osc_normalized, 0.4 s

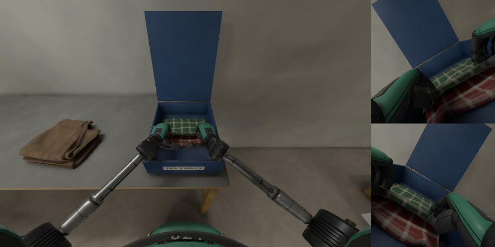R 538 -67 66, 46 19 -87, 88 2 47, 0, tips 16 41 123, 22 56 126, 4 56 125, -12 55 121, -27 51 110. L 538 88 62, 45 -19 -87, -88 4 -46, 0, tips 16 -45 122, 16 -60 125, 4 -57 124, -12 -49 119, -28 -55 110. Base. Head 0 42. Camera 107 0 577, 70 0 -71, 0 -100 0

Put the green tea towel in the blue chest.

[-0.023, 0.001, -0.023, 0.002, 0.013, 0.003, 1.00, 0.000, 0.000, 0.000, 0.000, 0.000, 0.000, 0.000, 0.000, 0.000, 0.000, 0.000, 0.000, 0.000, 0.000, 0.000, -0.022, 0.001, -0.018, -0.002, 0.013, 0.010, 1.00, 0.000, 0.000, 0.000, 0.000, 0.000, 0.000, 0.000, 0.000, 0.000, 0.000, 0.000, 0.000, 0.000, 0.000, 0.000, 0.000, 0.000, 0.000, 0.000, 0.000]
